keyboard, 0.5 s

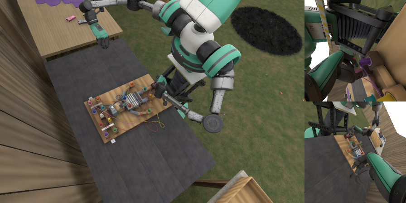R -232 704 749, -11 98 -17, 83 0 -56, 11, tips 22 31 124, 21 63 126, 5 50 120, -9 33 67, -20 34 60. L 129 873 612, -46 70 54, -76 0 -65, 10, tips 23 -28 125, 21 -64 125, 5 -42 111, -9 -33 67, -20 -34 60. Base. Camera 928, 11 88 46, 99 -12 0

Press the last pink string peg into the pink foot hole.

L> r22 s7 z2 thumb -2 -3 -1
